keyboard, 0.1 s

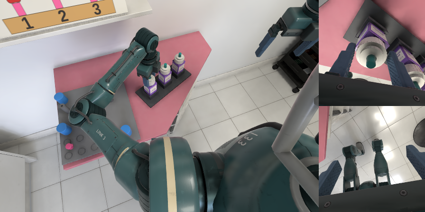R 362 348 351, 0 100 0, 100 0 4, 110. L -36 573 411, 0 100 0, 41 0 91, 54. Base. Camera 705, 1 90 44, 100 -1 0

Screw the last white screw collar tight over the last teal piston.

L> f1 q10
